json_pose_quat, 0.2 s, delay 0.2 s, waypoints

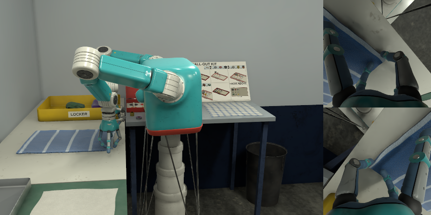R 293 -122 22, -1 1 -100, 100 1 -1, 26, tips 0 -20 123, 97 0 108, 0 19 123, -96 0 108. L 290 130 19, 0 0 -100, -100 0 0, 25, tips 0 19 124, 96 0 109, 0 -20 123, -92 0 112. Base. Camera 174 1534 573, -8 -96 -26, -100 8 0
{"right": {"position": [0.293, -0.122, 0.022], "rotation": [0.008, -0.705, -0.709, 0.001], "gripper": 0.026, "thumb": [0.000, -0.020, 0.123], "index": [0.097, 0.000, 0.108], "middle": [0.000, 0.019, 0.123], "ring": [-0.096, 0.000, 0.108]}, "left": {"position": [0.290, 0.130, 0.019], "rotation": [0.001, -0.707, 0.707, 0.002], "gripper": 0.025, "thumb": [0.000, 0.019, 0.124], "index": [0.096, 0.000, 0.109], "middle": [0.000, -0.020, 0.123], "ring": [-0.092, 0.000, 0.112]}, "base": [0.000, 0.000, 0.000]}

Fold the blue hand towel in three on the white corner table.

{"right": {"position": [0.294, -0.122, 0.016], "rotation": [0.008, -0.707, -0.707, 0.005], "gripper": 0.025, "middle": [0.000, 0.020, 0.123], "ring": [-0.096, 0.000, 0.109]}, "left": {"position": [0.290, 0.130, 0.014], "rotation": [0.001, -0.709, 0.705, 0.002], "gripper": 0.026, "thumb": [0.000, 0.020, 0.123], "middle": [0.000, -0.019, 0.123], "ring": [-0.096, 0.000, 0.108]}}
